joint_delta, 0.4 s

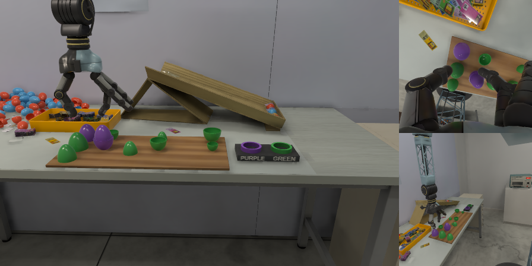R joints -11 80 -2 93 17 7 66, 647 99 111, 0 0 -100, 32 -95 0, 58, tips 0 -42 176, 30 124 157, 0 40 178, -30 121 160. Torso joints 908. Camera -148 -324 355, 93 10 -35, 11 -99 1

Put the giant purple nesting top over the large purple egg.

R493520510458402514493501t500500500i500500501m500500500r500505496
